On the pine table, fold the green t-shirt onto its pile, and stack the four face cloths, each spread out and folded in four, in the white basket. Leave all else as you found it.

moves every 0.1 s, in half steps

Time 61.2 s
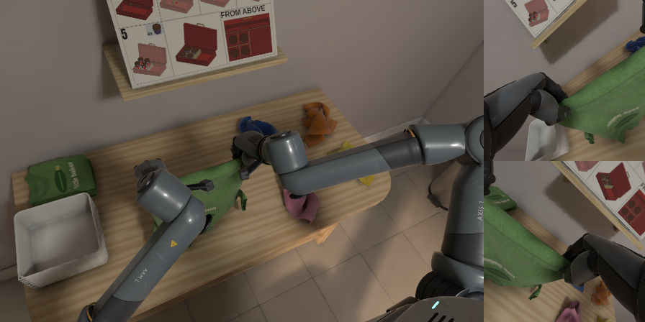C555 R519674371497600506451493587000t516542622i524558624m506560624r487554621e622604339 L471674345497600506547507412000t518458622i525441625m506442624r487447621e450672248

R484520529504500502500e484512512 L484520529504500502500
R484520529e484514512 L483522530504500502500
R484524529504500502500e484516512 L484524529504500502500
R484524532504500502500e481516511 L484524529504500502500e510520510
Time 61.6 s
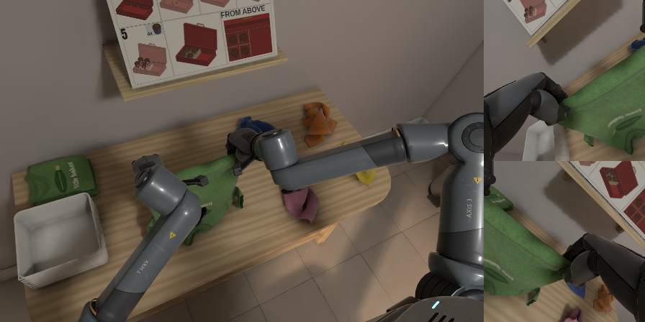C555 R516679378496600509451490587000t516542622i524558624m506560624r487554621e618607342 L468679352495600509547510412000t518458622i525441625m506442624r487447621e451673250

R483526530504500502500e481518511 L483526530504500502500e511522512
R483526530505500504500e484518512 L483526530505500502500
R484528529 L484528529505500502500
R486526528504500502500 L484528529504500502500
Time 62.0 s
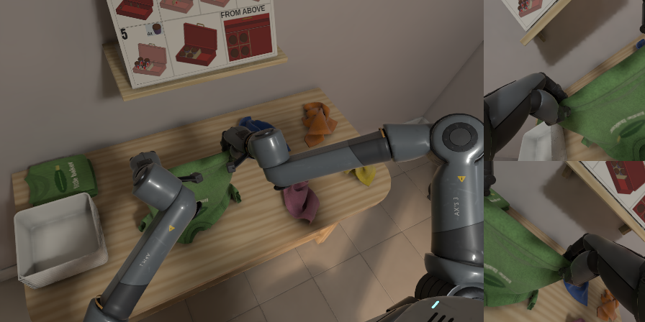C555 R512685384494599511451487586000t516542622i524558624m506560624r487554621e614610344 L464685359494599512546513412000t518458622i525441625m506442624r487447621e453677252

R486530528504500502500 L484530529504500502500
R486532528504500502500 L486530528504500502500
R485534527504500502500 L485534527504500502500
R485536527504500502500 L485536527505500502500
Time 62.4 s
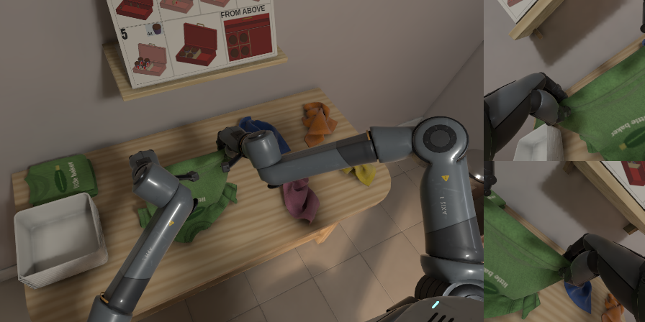C555 R509692391492599514451484586000t516542622i524558624m506560624r487554621e610616347 L461692365492599514546516413000t518458622i525441625m506442624r487447621e455679254

R485536527504500502500 L485538527505500502500
R486538528505500504500e480526509 L485538527504500502500
R487538526505500504500 L487538526504500502500
R487538526504500502500 L489538525504500502500
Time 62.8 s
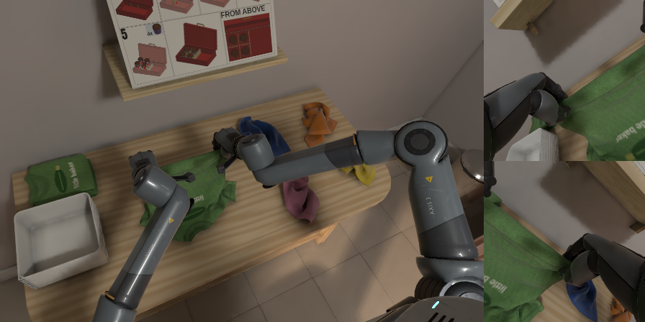C555 R506701397491598516452481585000t516542622i524558624m506560624r487554621e605622349 L458701371491598517546519413000t518458622i525441625m506442624r487447621e457682255

R488538523503500501500 L488538523i498522491
R489538520503500501500 L487536521503500501500
R489536520504500502500 L489536520504500502500
R489536520 L490538519
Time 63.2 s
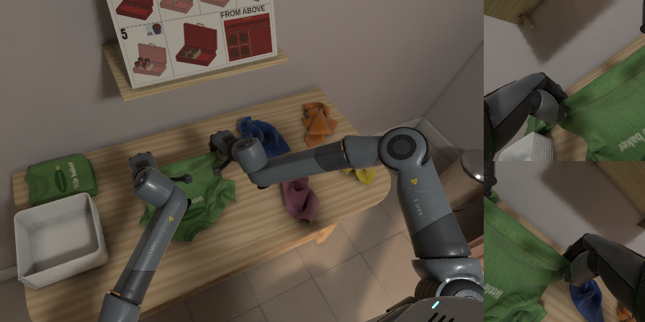C555 R503709401490598518452479585000t516542622i524558624m506560624r487554621e601629351 L455709376490598519546521414001t518458622i525441625m506442624r487447621e459685257

R491540521504500502500 L490540519503500501500
R490542519e480530502 L490542519503500501500
R490540519 L489542518503500501500
R489538518503500501500 L489540518503500501500
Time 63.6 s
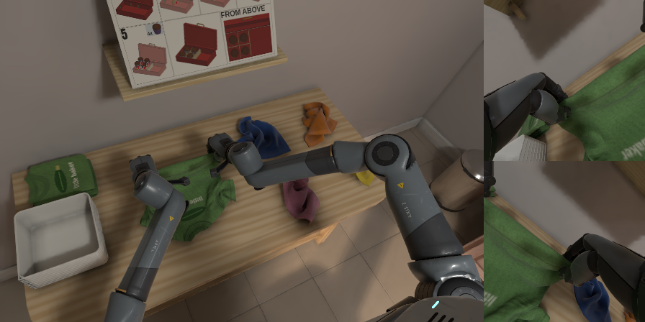C555 R501718406489597519452478585000t516542622i524558624m506560624r487554621e597636351 L453718380490597520546523414001t518458622i525441625m506442624r487447621e462687259

R492536514 L493536516503500501500
R493530513501500502500 L493532513
R494524510501500502500r500499500 L494526510501500502500i498522490
R496520509 L495518507
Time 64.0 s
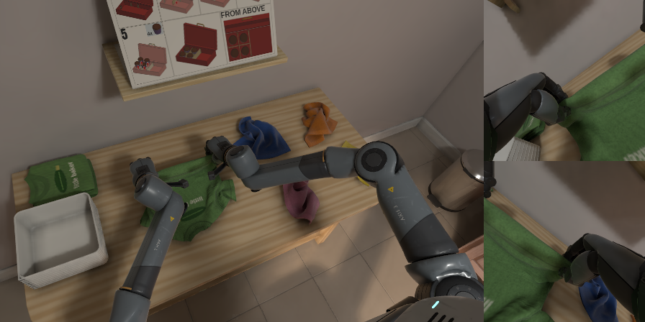C555 R499724409489597520452477585000t516542622i524558624m506560624r487553621e594643352 L451725383489597521545524414001t518458622i525441625m506442624r487447621e464689261

R498510504501500502500 L498510504
hold
hold
hold
hold
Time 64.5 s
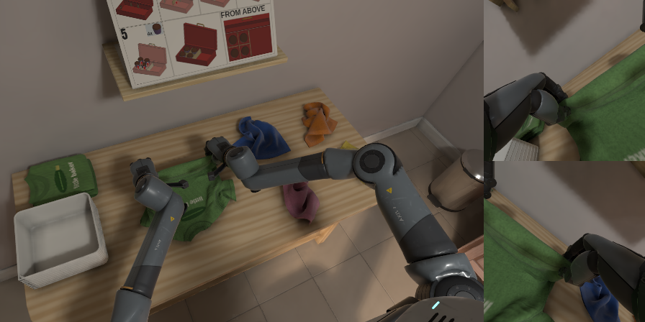C555 R499725409488597521452476585000t516542622i524558624m506560624r487553621e594644352 L451725383489597521545524414001t518458622i525441625m506442624r487447621e465690262

R500492500 L500492500
R500484500 L500482500
R502476499 L502474499e490488499
R501474497 L503472498e489486497
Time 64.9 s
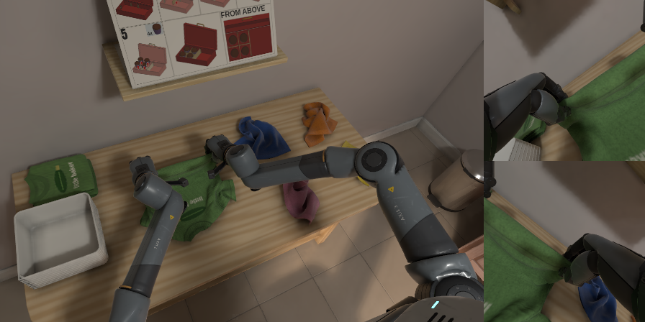C555 R499722409488597521452476585000t516542622i524558624m506560624r487553621e595642352 L451722383489597521545524414001t518458622i525441625m506442624r487447621e464688262

R499470498 L501468497502500499500
R499466498502498499500e503474498 L500466500
R501464497e501470497 L502464499
R501462497 L502460499
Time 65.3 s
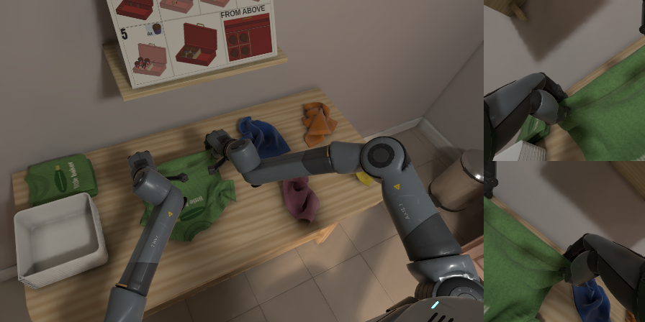C555 R499715409488597521452475584000t516542622i524558624m506560624r487553621e595637351 L452715383489597522546524414001t518458622i525441625m506442624r487447621e462686262

R501462497 L501460497
R501460497 L501460497
R501460497 L501460497
R502462496 L503460498
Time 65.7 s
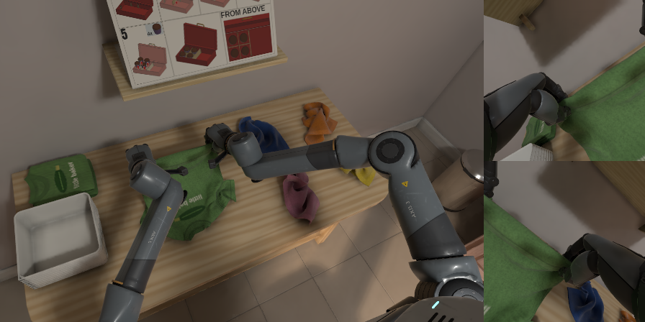C555 R499707408488597521452475584000t516542622i524558624m506560624r487553621e597632351 L452707383489597522546525414001t518458622i525441625m506442624r487447621e461683262

R502460496e503470494 L503462498
R502460499 L502460496
R501460497 L502458495
R502458495 L502456495
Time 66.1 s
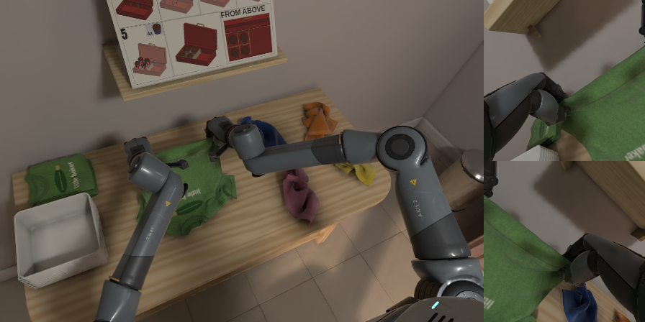C555 R499699407488597521451475584000t516542622i524558624m506560624r487553621e599626349 L452698382489597522546524414001t518458622i525441625m506442624r487447621e459680263

R504456495 L502456496
R504456495 L502456496
R502456495e506470490 L504456495
R502456496 L503456494
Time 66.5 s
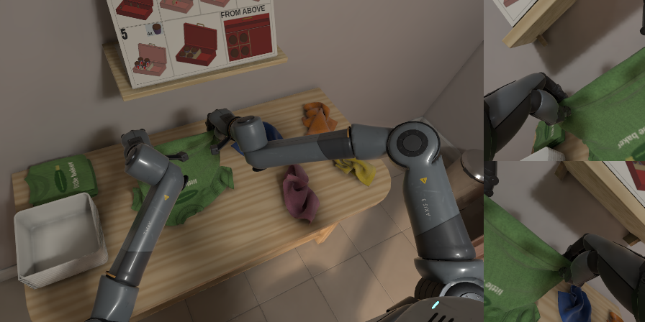C555 R500689406488597522451475584000t516542622i524558624m506560624r487553621e601621348 L453689381489597522546524414001t518458622i525441625m506442624r487447621e458677264

R502458495 L502458495e492478502
R502460496 L501460497
R502460496 L502462496
R503462498 L502460496501500502500
